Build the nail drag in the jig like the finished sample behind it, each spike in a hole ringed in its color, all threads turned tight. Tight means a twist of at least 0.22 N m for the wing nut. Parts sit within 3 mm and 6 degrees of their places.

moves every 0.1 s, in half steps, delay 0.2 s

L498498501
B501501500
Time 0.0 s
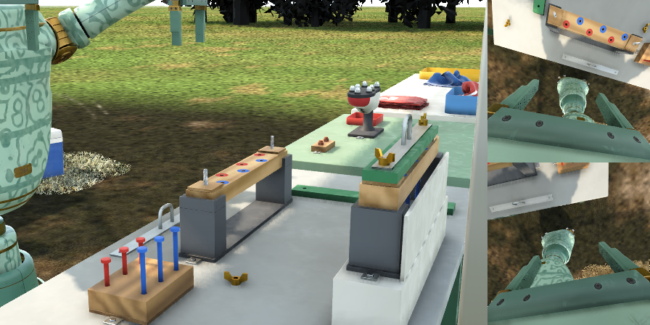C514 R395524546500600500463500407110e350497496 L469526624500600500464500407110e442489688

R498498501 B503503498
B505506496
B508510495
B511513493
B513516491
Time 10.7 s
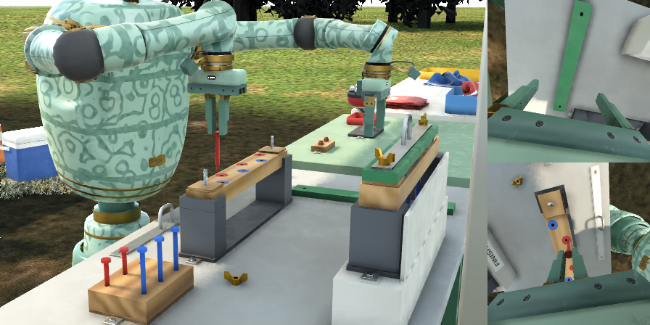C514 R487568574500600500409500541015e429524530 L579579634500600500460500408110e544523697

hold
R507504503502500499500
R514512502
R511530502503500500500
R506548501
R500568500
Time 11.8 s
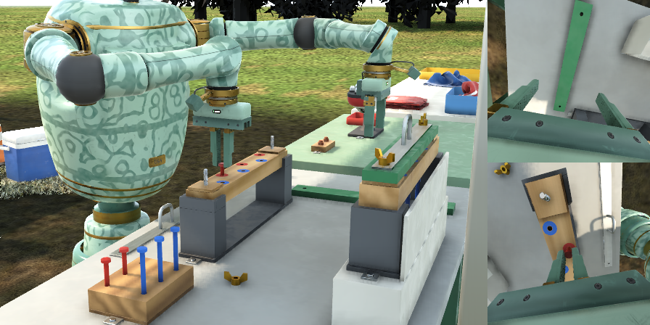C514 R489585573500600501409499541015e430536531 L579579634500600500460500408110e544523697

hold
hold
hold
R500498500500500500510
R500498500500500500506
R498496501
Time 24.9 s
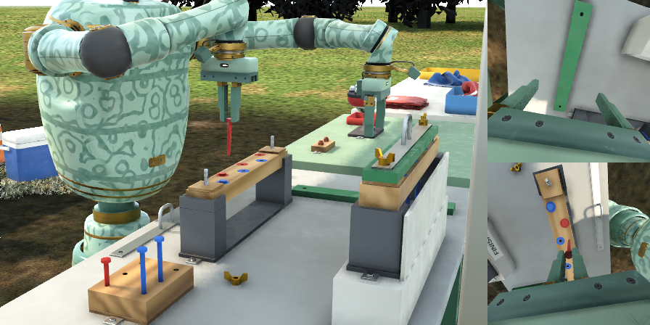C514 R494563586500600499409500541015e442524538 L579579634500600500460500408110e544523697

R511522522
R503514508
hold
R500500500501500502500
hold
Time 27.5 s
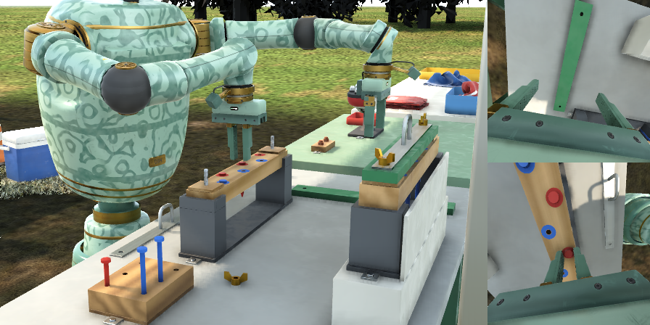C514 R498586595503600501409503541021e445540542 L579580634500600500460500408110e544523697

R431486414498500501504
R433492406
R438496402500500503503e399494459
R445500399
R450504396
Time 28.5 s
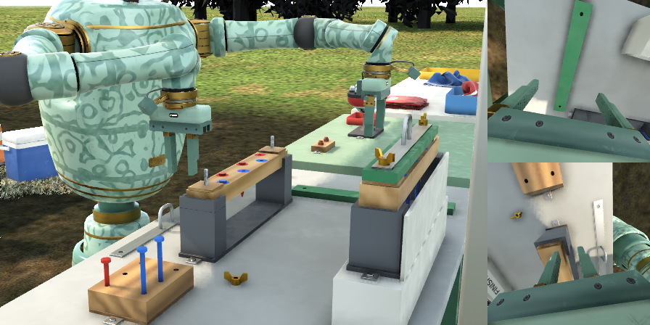C514 R471583551502600501409502541034e400534523 L579579634500600500460500408110e544523697

R485514386
R490516387498500501500
R498518386498500501503
R504520389498500501500
R506522402
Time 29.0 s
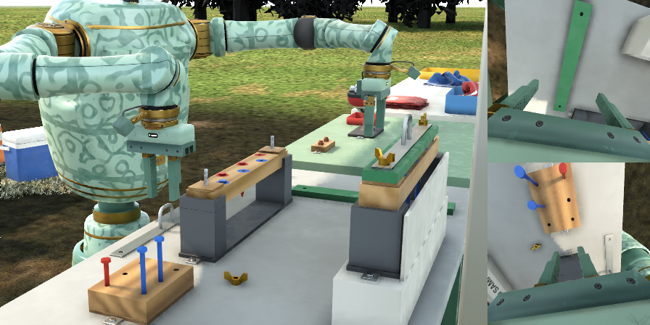C514 R464587518501600501409501541034e391532523 L579579634500600500460500408110e544523697

R509522423
R507524451
R505528477
R505526494
hold
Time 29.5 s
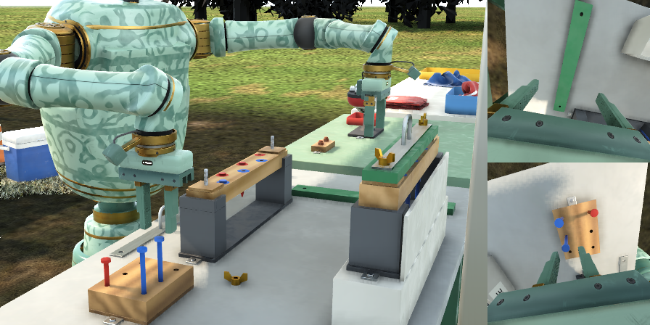C514 R465593495500600501409500541037e398533523 L579579634500600500460500408110e544523697

hold
R498498501
hold
R500498500500500500464
hold
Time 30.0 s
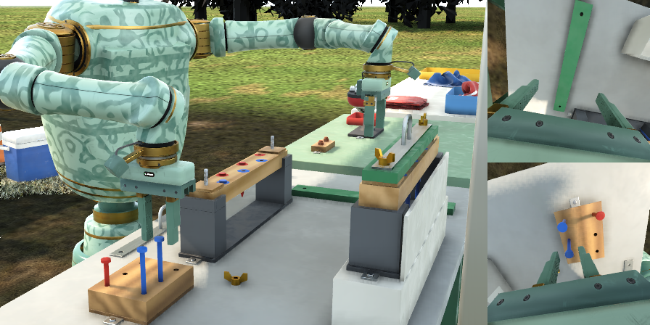C514 R466596494500600500409500541037e399535523 L579579634500600500460500408110e544523697

hold
R498500501
R498486501
R498460501
R501438504
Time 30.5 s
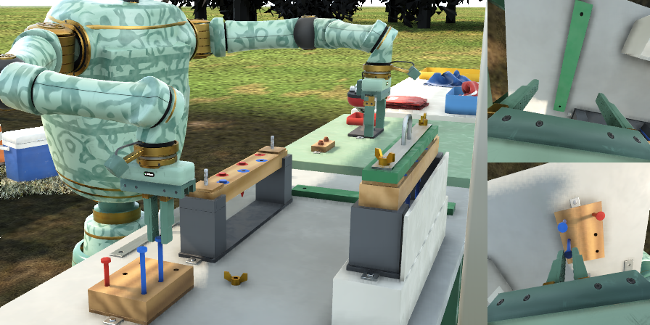C514 R466596494500600500409500540015e399535523 L579579634500600500460500408110e544523697

R501430509
R508430521
R517434542
R527440562
R531444578
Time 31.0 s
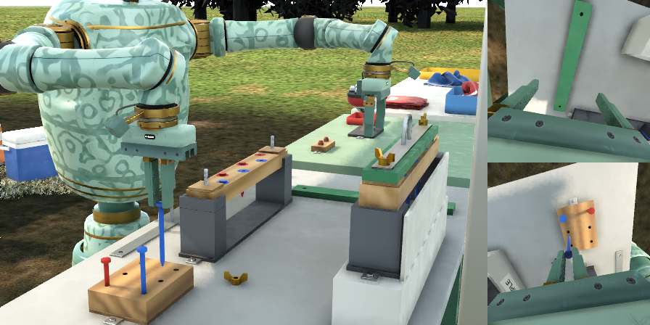C514 R467580497500600500409500541015e398529523 L579579634500600500460500408110e544523697

R535448588
R537454594
R540460597
R538466598
R538470598
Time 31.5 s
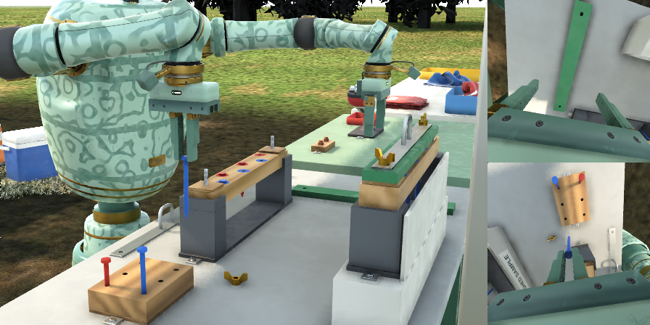C514 R476567519500600499409500541015e403523523 L579579634500600500460500408110e544523697

R536472599e554498511
R538476601
R538480601501500502500
R538482601
R539484603
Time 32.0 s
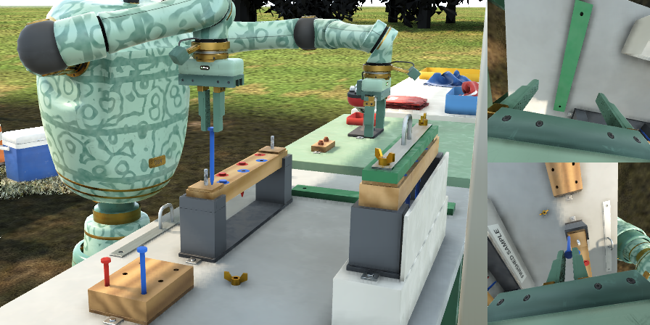C514 R486560545500600500409500541015e416521526 L579579634500600500460500408110e544523697

R538488601
R536494602
R532502593e563512536
R527508579e553520533
R518516556
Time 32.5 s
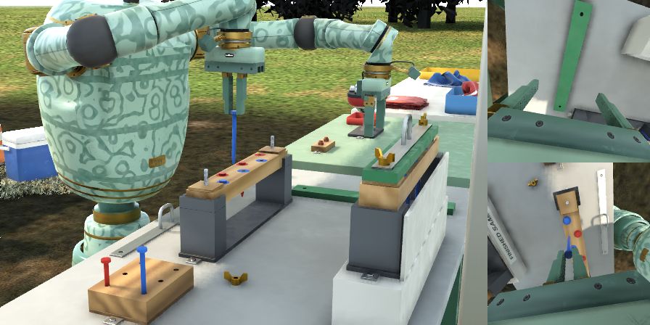C514 R496557572500600500409500541015e435519534 L579579634500600500460500408110e544523697

R510520532
R503518515
hold
R498502501
hold
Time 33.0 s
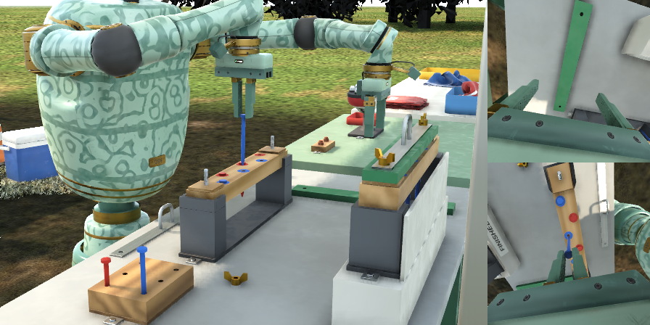C514 R500561582500600500409500541015e444523540 L579580634500600500460500408110e544523697

hold
R500518500
R500538500500500497500
R499562498
R499578498
R500588500
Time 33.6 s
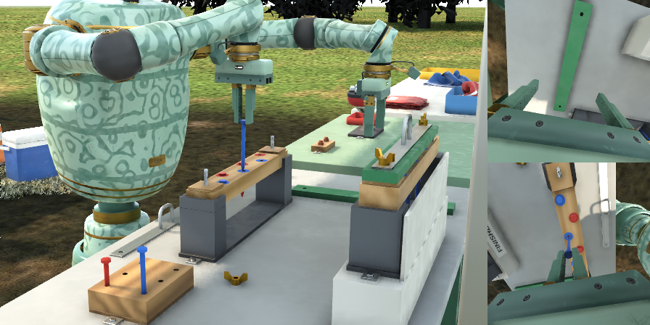C514 R500565582501600500409500541015e443526539 L579579634500600500460500408110e544523697

R500590500
R500572500e492552503
R500548500
R500522500
hold
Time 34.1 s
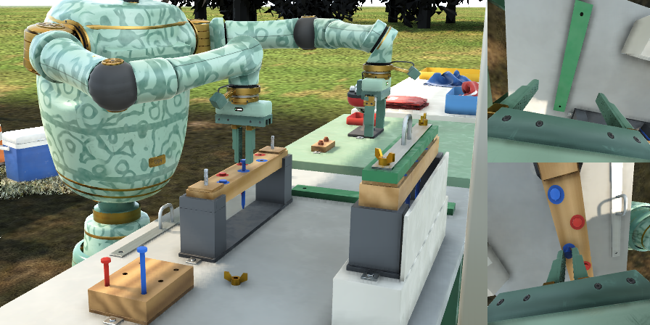C514 R500587582501600500409501541015e441540539 L579579634500600500460500408110e544523697

R500500500
hold
R500500500500500500510
R500498500500500500506
R498496501
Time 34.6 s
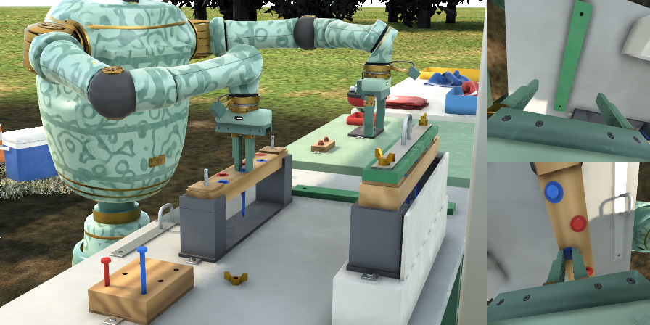C514 R500590582501600500409501541015e441542539 L579579634500600500460500408110e544523697

R495482496
R492468489
R484462467
R472464446
R455468424
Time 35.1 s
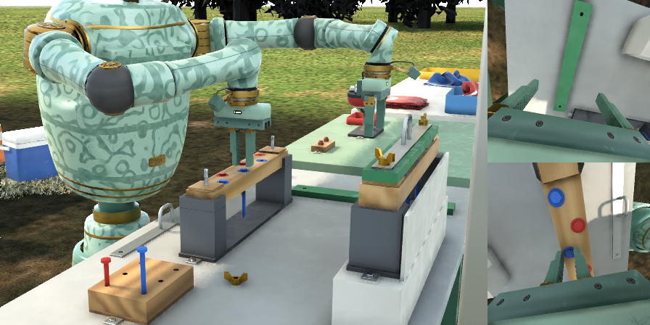C514 R499586580501600500409501541021e440540538 L579579634500600500460500408110e544523697

R446474411500500500505
R443480403
R442486401498500501503e414488465
R442490401e414492473
R440494403
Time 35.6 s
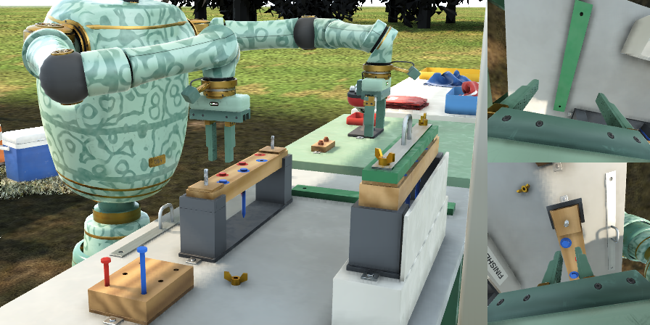C514 R487579558501600500409501541029e424533528 L579579634500600500460500408110e544523697

R439498404
R438502402500500500505
R440506403
R440510403498500501503
R440514405
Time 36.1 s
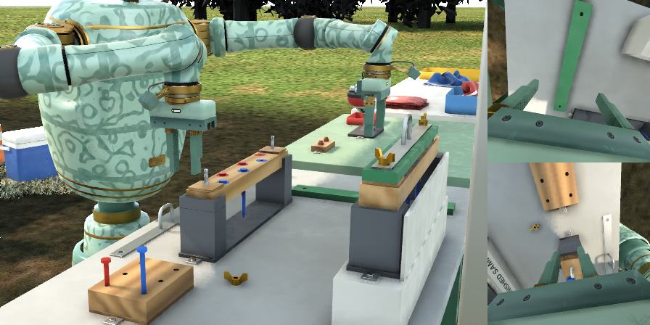C514 R473578535501600500409501540034e401531523 L579579634500600500460500408110e544523697

R438520406
R439526408
R439534408
R443542413
R448552419
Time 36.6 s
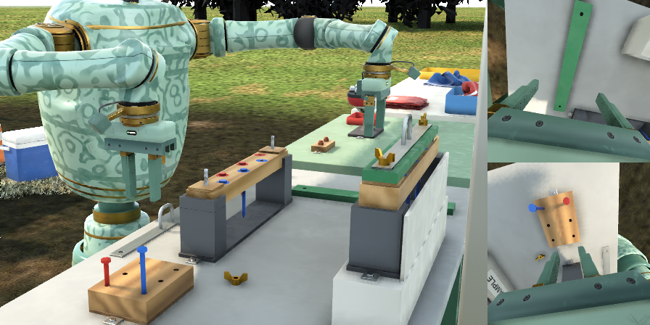C514 R457583510501600500409500540037e385531523 L579579634500600500460500408110e544523697

R460558437
R473564458
R485558479
R495546493
R500526500
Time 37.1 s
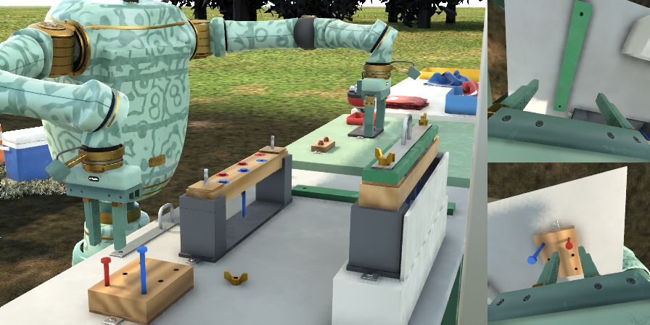C514 R445599491500600500408500540037e381534524 L579579634500600500460500408110e544523697

R501508502500500500500
hold
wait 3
R498500501500500500464
hold
hold
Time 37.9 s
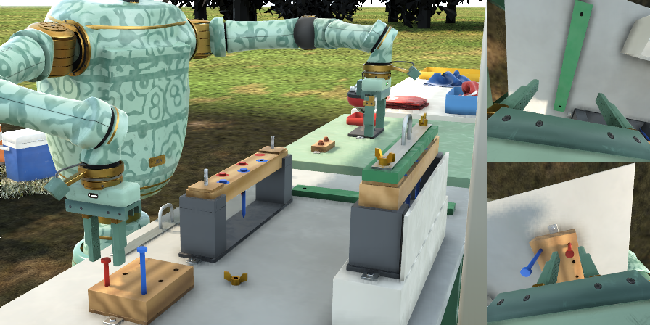C514 R445603490500600500408500540037e381536524 L579579634500600500460500408110e544523697

R500498500
R500484500
R500458500
R500438503
R501432509
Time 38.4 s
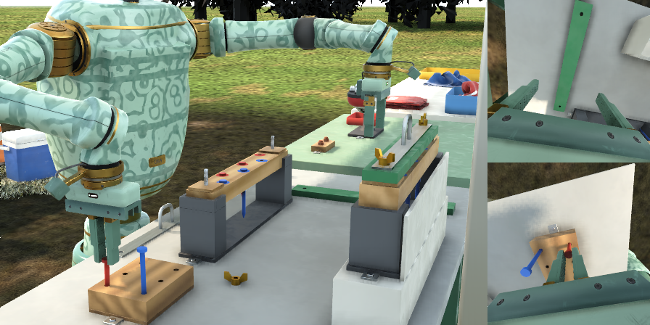C514 R445603490500600500408500540015e381536524 L579579634500600500460500408110e544523697

R509436523
R521440544
R532444563
R540448580
R542454590
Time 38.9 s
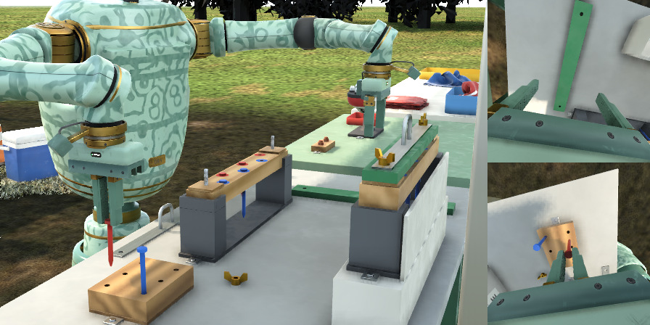C514 R447587495500600500409500540015e380531524 L579579634500600500460500408110e544523697

R546458595
R547464597
R548468596501500502500
R548472598
R548472598
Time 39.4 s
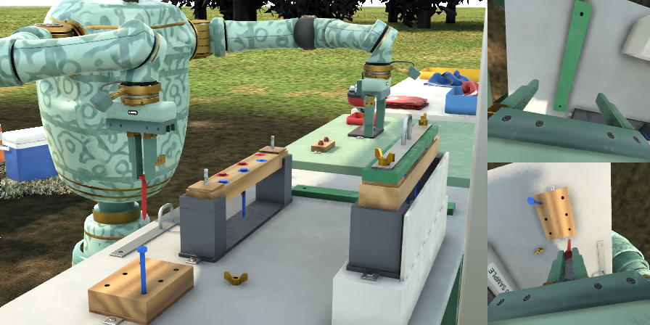C514 R457576515500600500409500540015e386528523 L579579634500600500460500408110e544523697

R548476598
R550478597
R550480597
R548480598
R548482598
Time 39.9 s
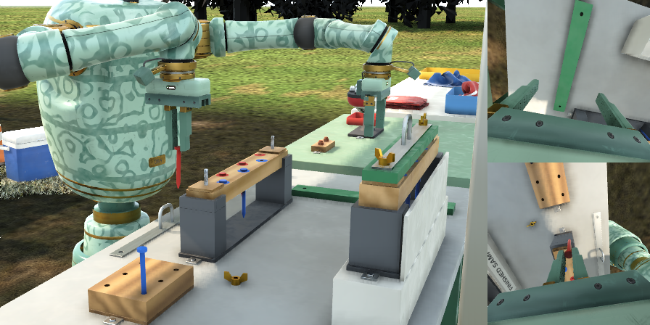C514 R471568543500600500409500541015e403527523 L579579634500600500460500408110e544523697

R549484600e594504529
R549486600
R551488599
R550490597
R549492600
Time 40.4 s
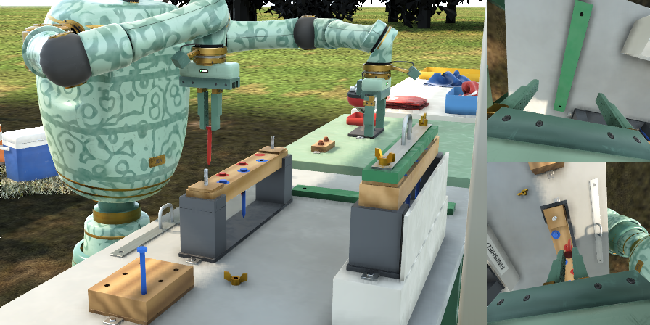C514 R485564569499600500409500541015e427526529 L579579634500600500460500408110e544523697

R549496600
R551498599e580506568
R551500599
R549504600
R545510591502500499500
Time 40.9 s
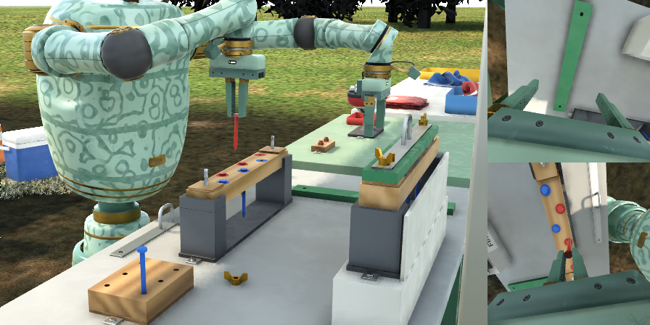C514 R498563595500600500409500541015e449525544 L579579634500600500460500408110e544523697

R539516575
R529520555
R519524533
R508520514
R501510504
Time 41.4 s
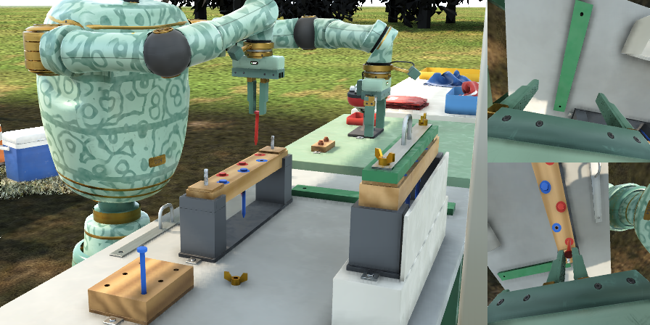C514 R509566617499600500409500541015e463526563 L579579634500600500460500408110e544523697

hold
hold
R500512500498500497500e499516498
R500526500497500492500
R498540501
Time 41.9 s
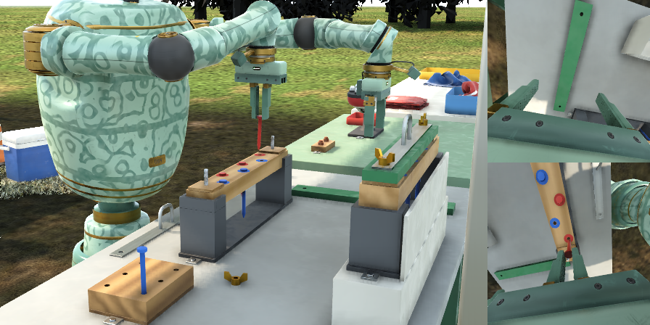C514 R510568619500600500409500541015e464528564 L579579634500600500460500408110e544523697

R500550500
R500566500
R500574500
R500562500e493532497
R500542500e496516498
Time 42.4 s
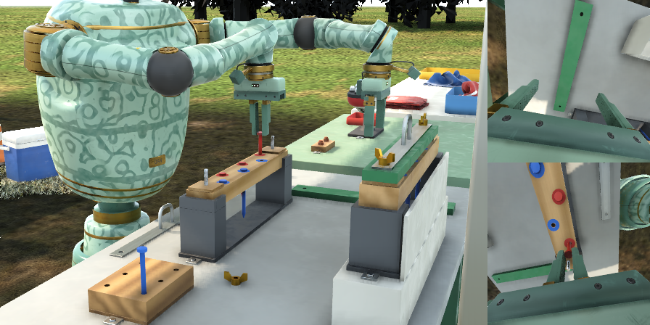C514 R510578619503600499409503540015e463536564 L579579634500600500460500408110e544523697

R500520500
hold
hold
R500500500500500500510
R500500500500500500506
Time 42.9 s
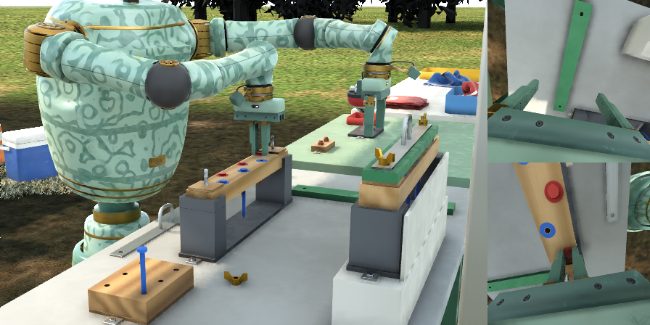C514 R510590619503600499409503540015e463541563 L579579634500600500460500408110e544523697

hold
hold
R499496498
R497482495
R494468487
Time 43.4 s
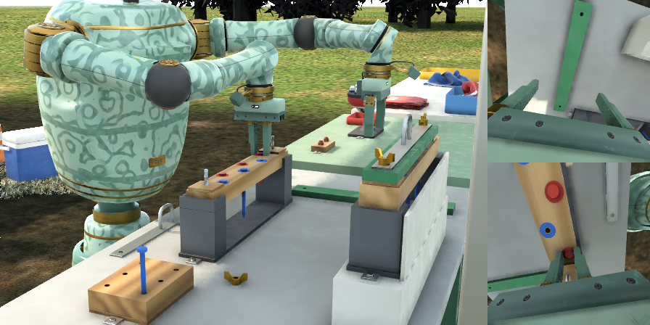C514 R510590619503600499409503540021e463541563 L579579634500600500460500408110e544523697

R486460466
R478462445
R470466420
R464472405500500500503
R461476397e432488426
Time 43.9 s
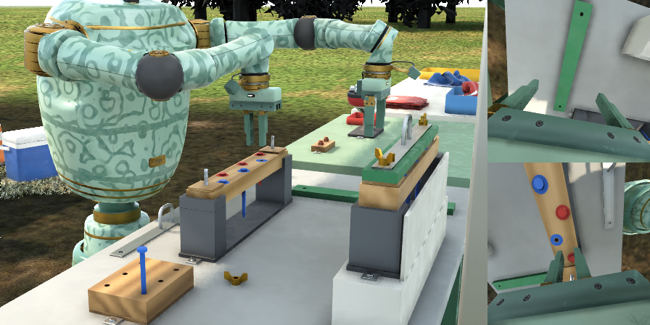C514 R508583612503600499409503540021e459536557 L579579634500600500460500408110e544523697

R460482396e428492431
R459488394500500503500e425490436
R459492394500500503505e421488441
R459492394e422488450
R459496394
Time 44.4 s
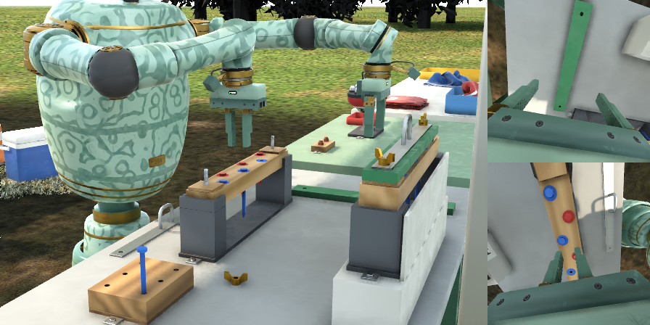C514 R497577583503600500409503541029e442533538 L579580634500600500460500408110e544523697

R460500396
R462502395500500503504
R459504394
R461506393
R462508395
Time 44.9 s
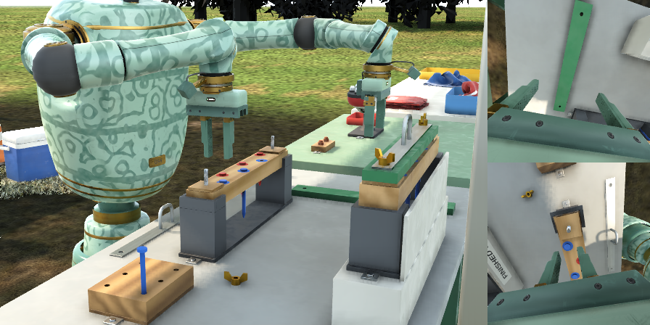C514 R487577555502600500409502540033e421530527 L579579634500600500460500408110e544523697

R462510395500500500504
R460514396
R461516397
R463518396498500501500
R463520396
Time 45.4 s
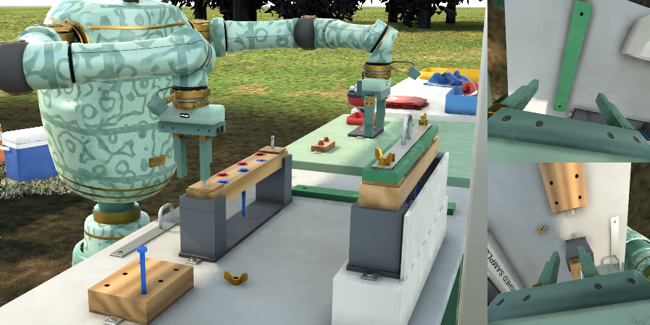C514 R476580527501600501409501540037e404529523 L579579634500600500460500408110e544523697

R464522398
R461526397
R462528399
R465530402
R472530419
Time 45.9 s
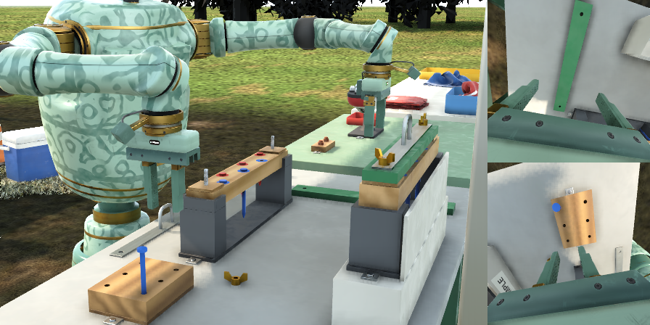C514 R466586500501600501408500540037e397529523 L579579634500600500460500408110e544523697

R480530441
R490532465498500501500
R495532486
R499520498
hold
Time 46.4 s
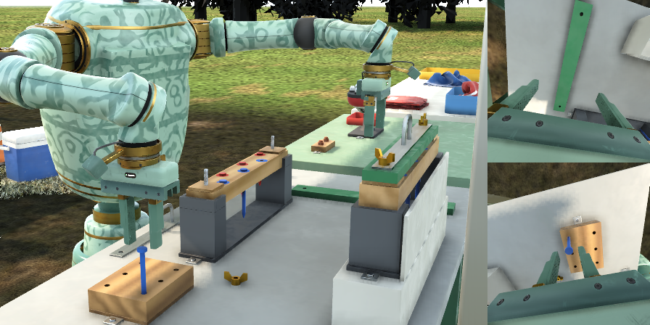C514 R460594483500600500408500540037e400532523 L579579634500600500460500408110e544523697

R501500502
hold
R500500500500500500464
hold
hold
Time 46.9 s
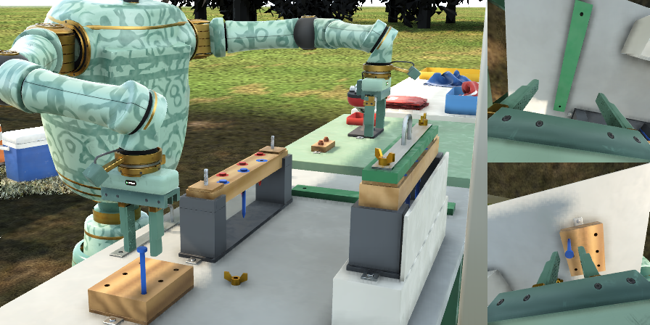C514 R460596483500600500408500540036e400533523 L579579634500600500460500408110e544523697

hold
R498494501
R498472501
R500446503
R502432506
R505434514
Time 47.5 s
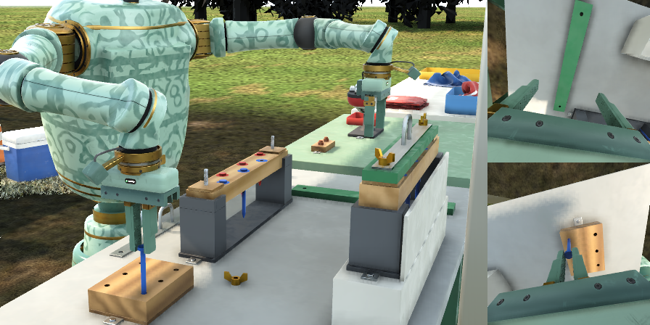C514 R460594483500600500408500540015e400533523 L579579634500600500460500408110e544523697

R513438532
R521442554
R529446575
R535452588
R538456595e517492500
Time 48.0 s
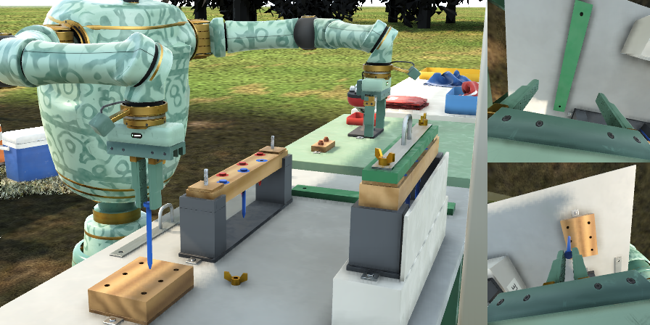C514 R463579488500600500409500540015e398525523 L579579634500600500460500408110e544523697

R541460599
R539466600
R540468601
R540472601
R543474602501500502500
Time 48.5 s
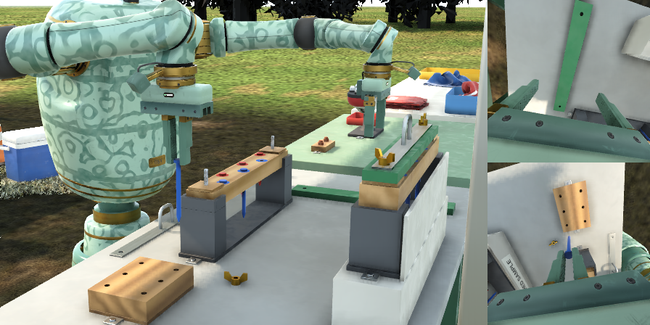C514 R473567514500600499409500541015e402522523 L579579634500600500460500408110e544523697

R541476603
R541476603
R540480601
R540482601
R540484601e570502526
